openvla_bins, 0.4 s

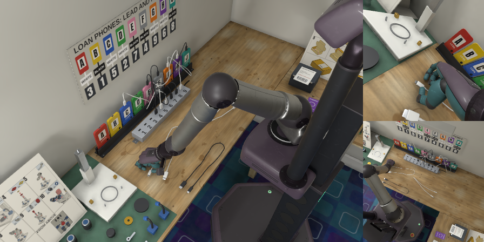R -134 208 1355, 0 64 77, -96 -21 18, 11, tips 18 28 106, 18 66 108, 6 44 74, -10 40 66, -21 39 59. Base. Camera 1168, 0 -65 -76

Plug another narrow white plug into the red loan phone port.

132 133 131 128 128 128 30 128 128 128 128 128 128 128 128 128 128 128 128 128 128 128 128 128 128
